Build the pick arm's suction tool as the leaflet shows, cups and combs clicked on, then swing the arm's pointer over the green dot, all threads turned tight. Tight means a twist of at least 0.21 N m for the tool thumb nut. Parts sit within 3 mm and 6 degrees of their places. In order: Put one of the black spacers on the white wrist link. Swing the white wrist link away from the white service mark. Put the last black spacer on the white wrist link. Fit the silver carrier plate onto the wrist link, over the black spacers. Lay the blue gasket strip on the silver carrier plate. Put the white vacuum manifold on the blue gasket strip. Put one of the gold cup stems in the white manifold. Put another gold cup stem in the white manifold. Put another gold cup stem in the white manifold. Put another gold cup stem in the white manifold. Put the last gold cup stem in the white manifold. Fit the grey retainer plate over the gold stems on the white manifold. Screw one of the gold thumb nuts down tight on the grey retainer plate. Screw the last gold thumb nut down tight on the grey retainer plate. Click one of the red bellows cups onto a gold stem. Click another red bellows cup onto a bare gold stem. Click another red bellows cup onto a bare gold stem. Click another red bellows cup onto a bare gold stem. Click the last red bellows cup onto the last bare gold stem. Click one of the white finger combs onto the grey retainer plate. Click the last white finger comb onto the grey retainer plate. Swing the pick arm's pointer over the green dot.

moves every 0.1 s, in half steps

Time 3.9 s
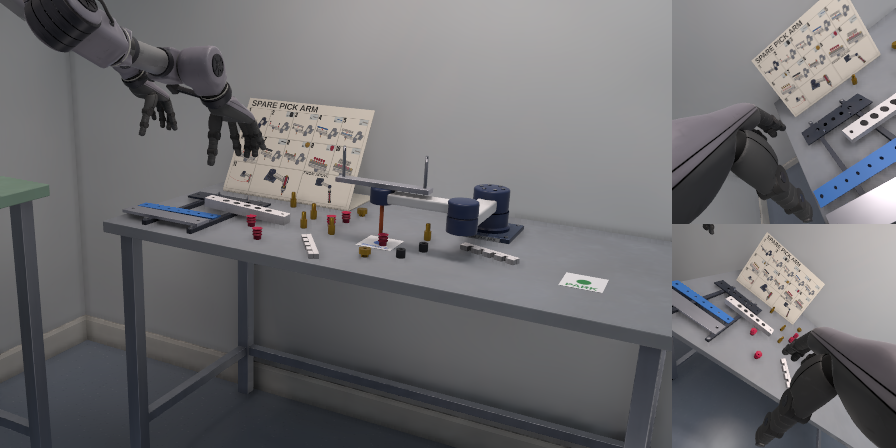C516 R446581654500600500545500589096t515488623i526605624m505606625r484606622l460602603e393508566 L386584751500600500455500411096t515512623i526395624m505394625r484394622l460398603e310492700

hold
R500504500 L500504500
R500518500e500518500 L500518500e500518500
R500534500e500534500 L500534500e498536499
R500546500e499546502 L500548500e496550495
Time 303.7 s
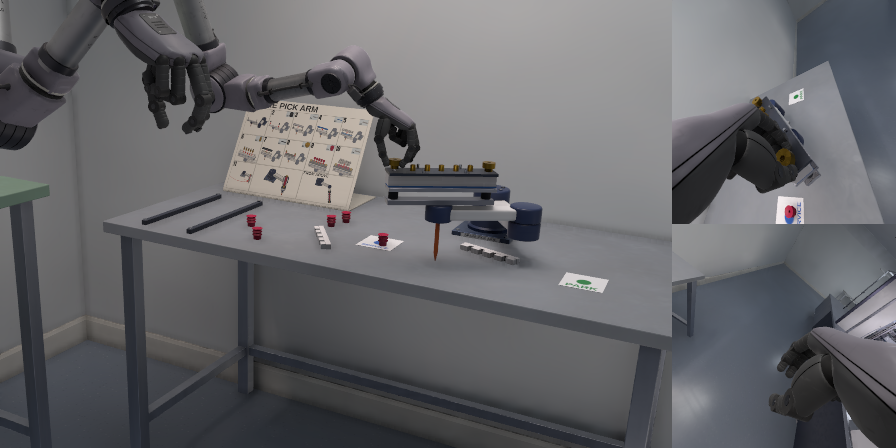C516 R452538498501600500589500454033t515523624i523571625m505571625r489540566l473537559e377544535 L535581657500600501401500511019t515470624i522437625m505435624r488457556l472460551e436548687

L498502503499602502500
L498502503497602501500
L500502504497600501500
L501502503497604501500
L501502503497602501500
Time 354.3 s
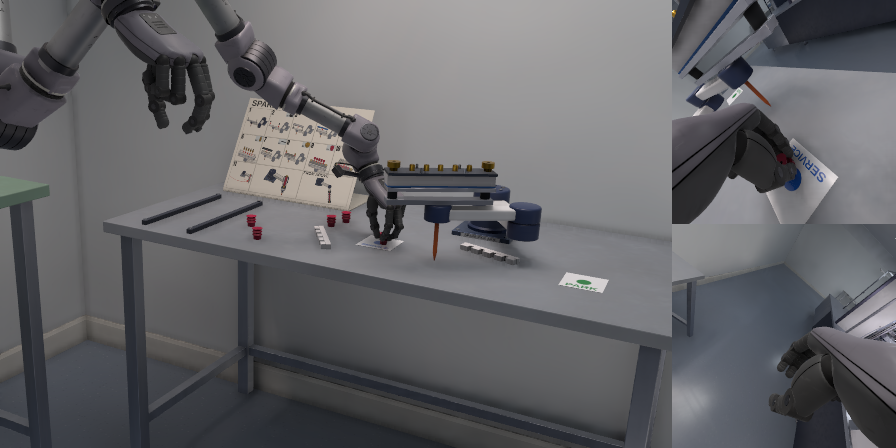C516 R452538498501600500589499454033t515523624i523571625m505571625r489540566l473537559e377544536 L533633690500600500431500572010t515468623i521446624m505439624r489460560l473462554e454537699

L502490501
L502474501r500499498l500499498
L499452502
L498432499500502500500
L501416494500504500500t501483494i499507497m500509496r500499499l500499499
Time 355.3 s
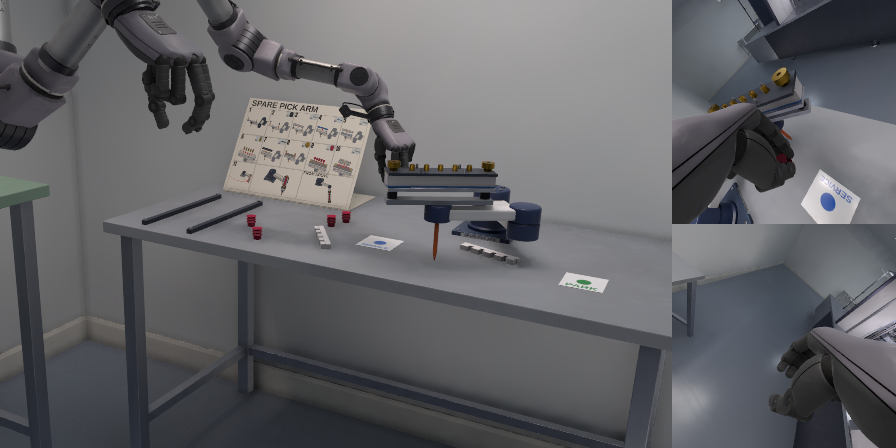C516 R452538498501600500589500454033t515523624i523571625m505571625r489540566l473537559e377544535 L535597685500600501441499581007t515466623i521448624m505440624r488457556l472460551e445528720

L514422464498530499500
L515432462500532500500
L517440459499532502500
L517448459499532502500
L516458461500532500500t502480493i499509496m500512495
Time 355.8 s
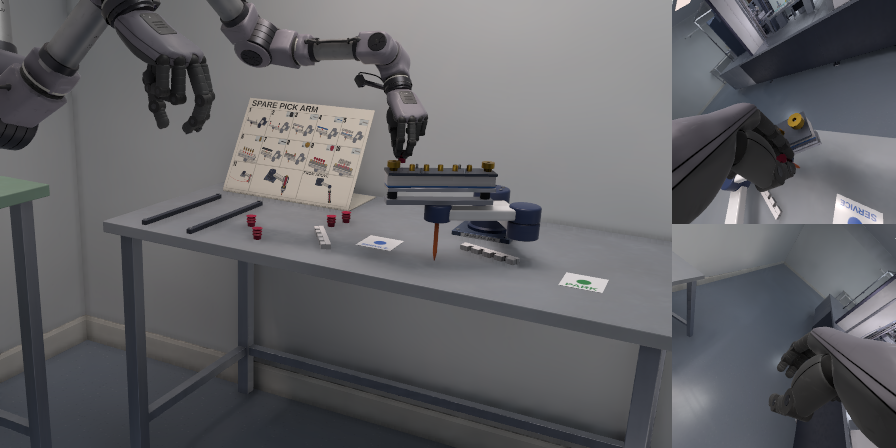C516 R452538498501600500589499454033t515523624i523571625m505571625r489540566l473537559e377545536 L539578674500600500470500595007t515466623i521448624m505441624r488457556l472460551e455525717

L515462458500534500500t502484495i500507497m500510496
L516470456499534502500
L516476456499534502500
L515484458500534500500i500506497
L516492461500532500500
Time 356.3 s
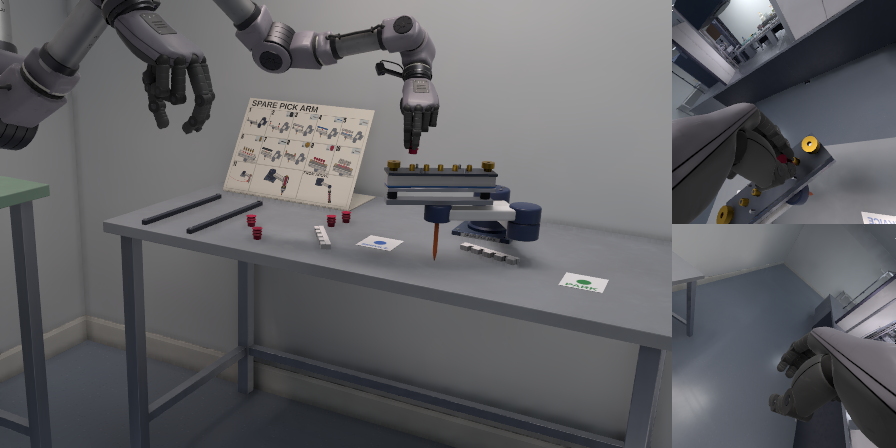C516 R452538498501600500589499454033t515523624i523571625m505571625r489540566l473537559e377545536 L543572663500600500502500600008t515467624i521448624m505441625r488457556l472460551e467527702

L511502469502524501500
L507508481502514501500m500510495
L501508494500506500500
L501504498500502500500
hold
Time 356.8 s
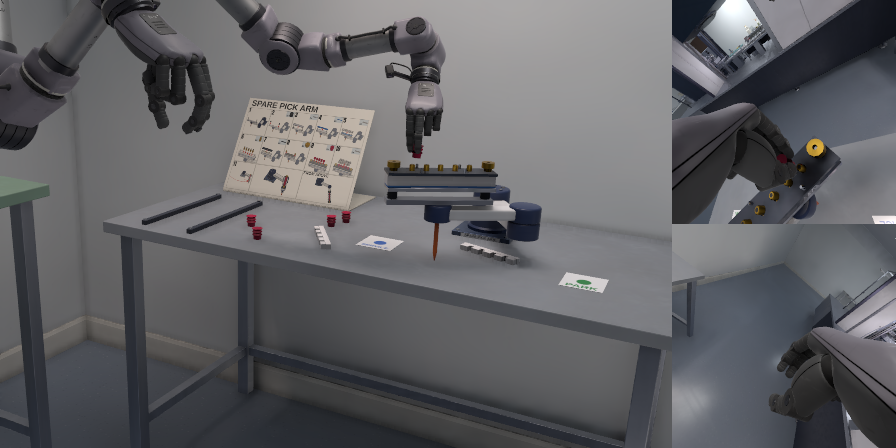C516 R452538498501600500589499454033t515523624i523571625m505571625r489540566l473537559e377544536 L545573659500600500512500599008t515467624i521448624m505440625r488457556l472460551e472526693

hold
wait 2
Lt501482494i500505498m500512494
hold
hold
L496506502
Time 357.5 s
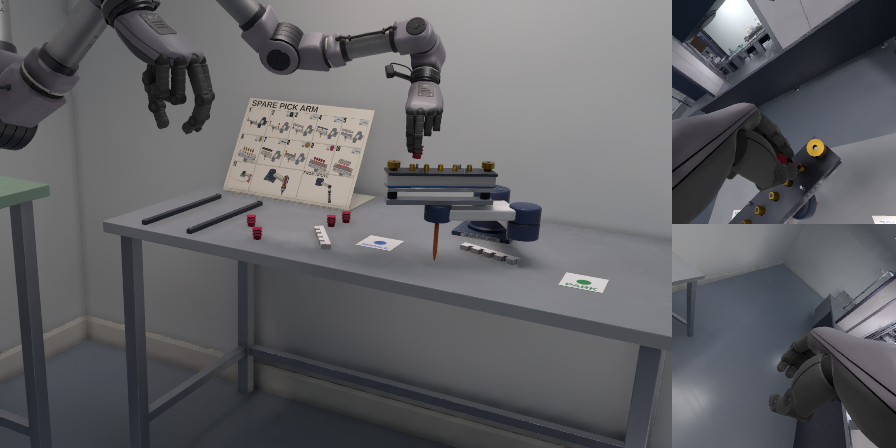C516 R452538498501600500589499454033t515523624i523571625m505571625r489540566l473537559e377544536 L545573659500600500512500599010t515468624i521447624m505438625r488457556l472460551e472526692

L493512505
L494512503
L499508502
L501510498
L500510500
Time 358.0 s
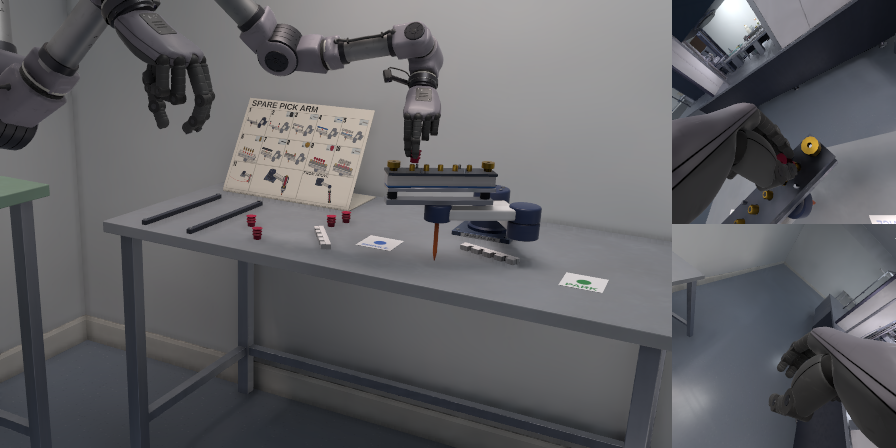C516 R452538498501600500589499454033t515523624i523571625m505571625r489540566l473537559e377544536 L544576660500600500511500599011t515468624i521447624m505438625r488457556l472460551e471527693

L500512500t500482494i500505499m500515494
L500510500
Lt500480493i500505498m500515493
L497510501t501477491i500506497m500516492
Lt501474490i499507497m500517492
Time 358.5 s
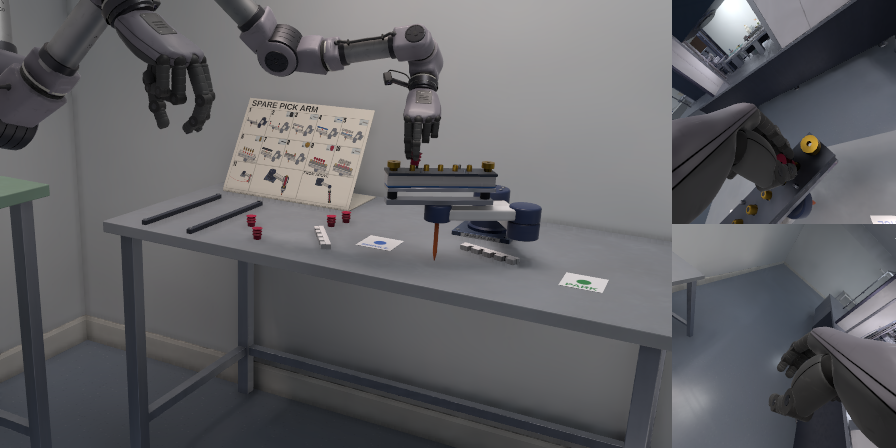C516 R452538498501600500589499454033t515523624i523571625m505571625r489540566l473537559e377544536 L544577660500600500512500599010t515469624i521448624m505438625r488457556l472460551e471527692

Lt502473489m500518491
L497506501
L497500501
L497494501
L498486499
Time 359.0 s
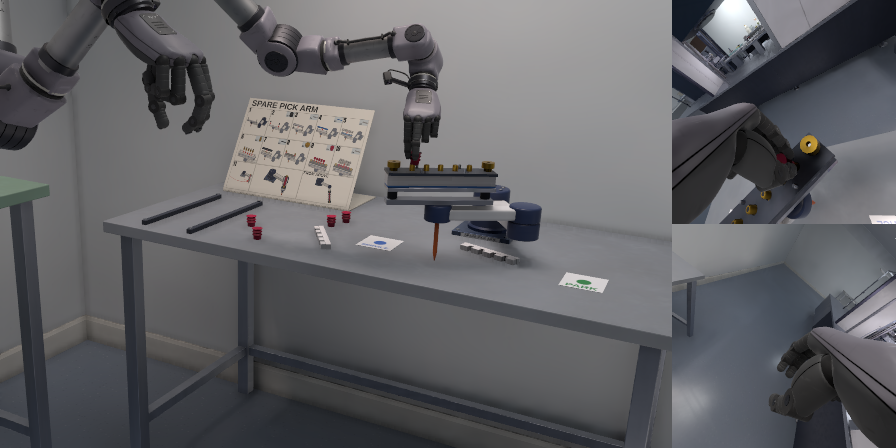C516 R452538498501600500589500454033t515523624i523571625m505571625r489540566l473537559e377545536 L544576660500600500511500599010t515468624i521448624m505438625r488457556l472460551e471527693

L500482500
L500486500
L500492500
hold
L500496500
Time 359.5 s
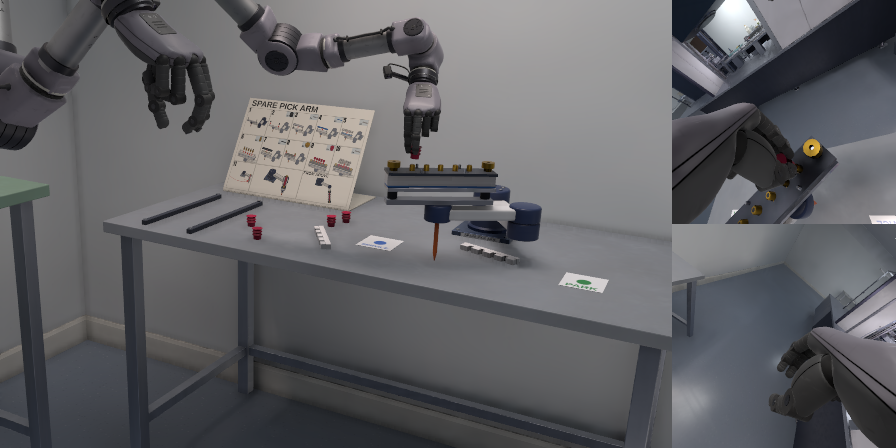C516 R452538498501600500589499454033t515523624i523571625m505571625r489540566l473537559e377544535 L544573660500600500511500599010t515468624i521448624m505438625r488457556l472460551e471527694

hold
hold
hold
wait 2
L500508500
L500516500
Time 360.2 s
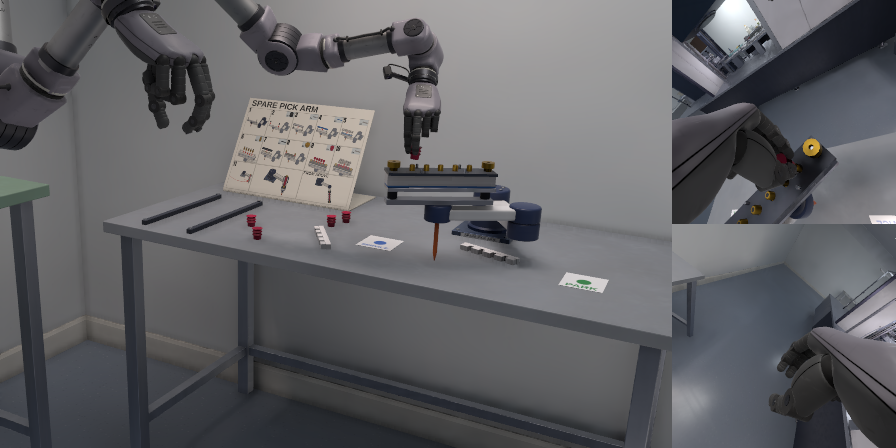C516 R452538498501600500589499454033t515523624i523571625m505571625r489540566l473537559e377544536 L544574660500600500511500599010t515468624i521448624m505438625r488457556l472460551e470527694

L500518500
L500514500
L500512500
L500510500
L500508500
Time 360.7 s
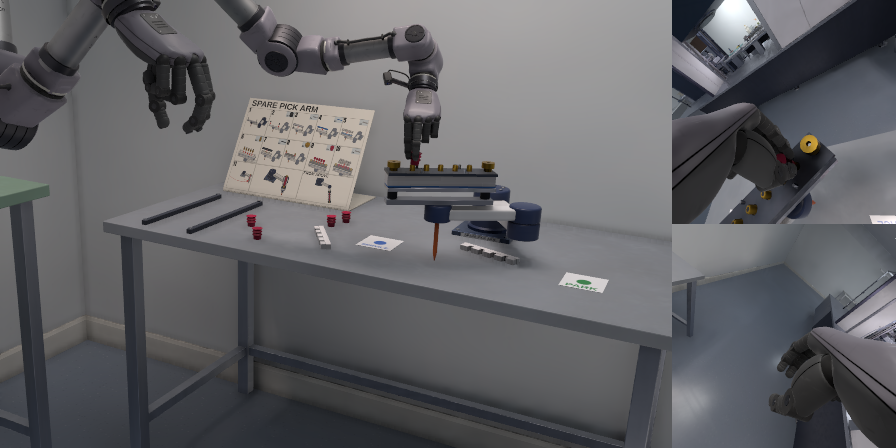C516 R452538498501600500589499454033t515523624i523571625m505571625r489540566l473537559e377544536 L544577660500600500511500599010t515468624i521448624m505438625r488457556l472460551e470527693

Lt501474489
hold
hold
L497500501
L497492501i500505498
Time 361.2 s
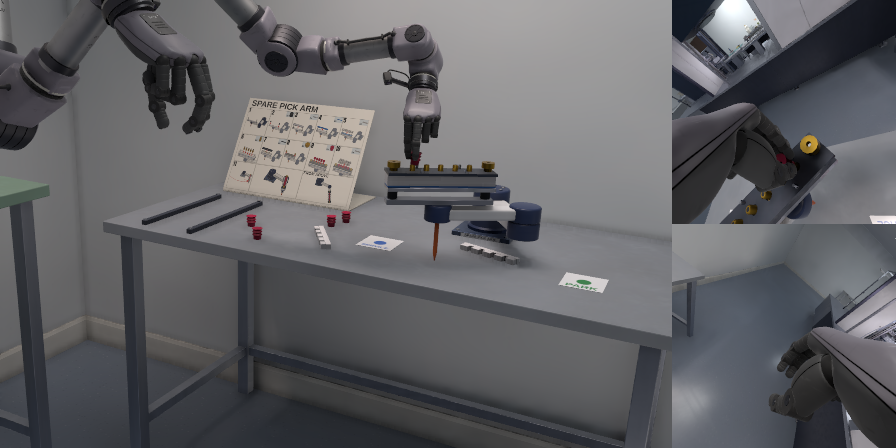C516 R452538498501600500589499454033t515523624i523571625m505571625r489540566l473537559e377545536 L544577660500600500511500599010t515468624i521448624m505438625r488457556l472460551e470527693

L498486499
L500484500
L500488500t501474490m500520490
L500492500
L502494501
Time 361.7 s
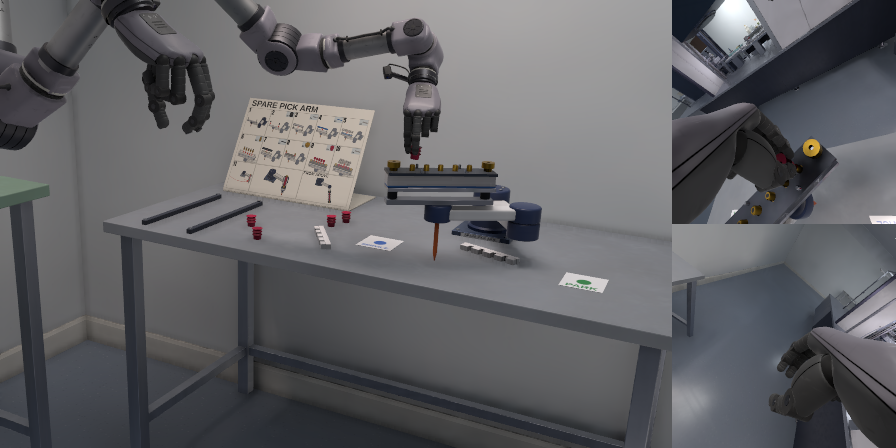C516 R452538498501600500589499454033t515523624i523571625m505571625r489540566l473537559e377544535 L544574660500600500511500599010t515468624i521448624m505438625r488457556l472460551e470527694

L502496501
L500498500
hold
hold
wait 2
L500508500
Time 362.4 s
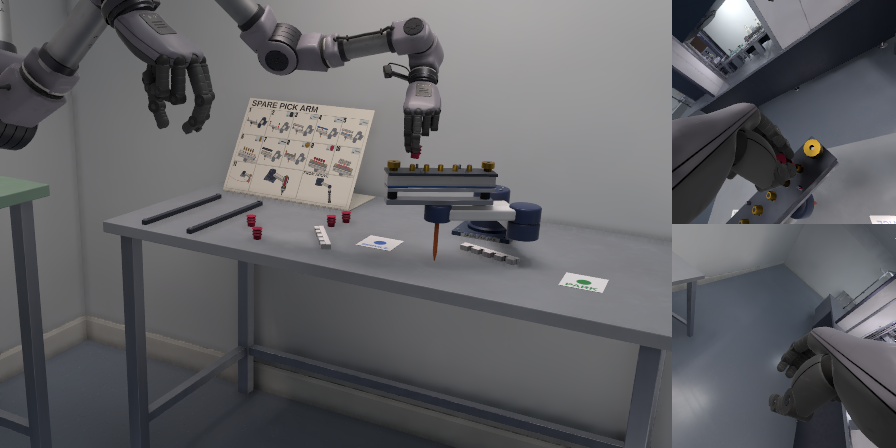C516 R452538498501600500589499454033t515523624i523571625m505571625r489540566l473537559e377544536 L544573660500600500511500599010t514468624i521448624m505438625r488457556l472460551e471527694

L500516500
L500518500
L500514500
L500510500
L500510500
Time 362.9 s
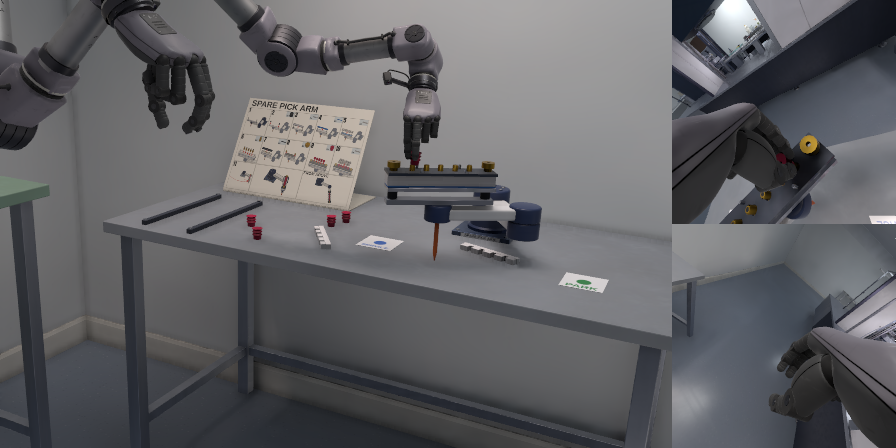C516 R452538498501600500589499454033t515523624i523571625m505571625r489540566l473537559e377544536 L544577660500600500511500599010t514468624i521448624m505438625r488457556l472460551e470527693

hold
L497508501
hold
hold
L497500501
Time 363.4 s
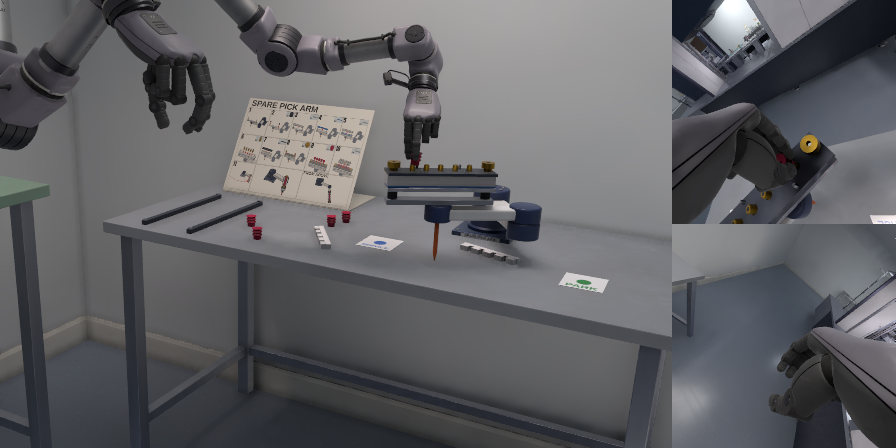C516 R452538498501600500589499454033t515523624i523571625m505571625r489540566l473537559e377544536 L544577660500600500512500599010t514468624i521448624m505438625r488457556l472460551e470527693

L497492501
L497486501
L500484500i500504499m500520489
L500488500
L500492500
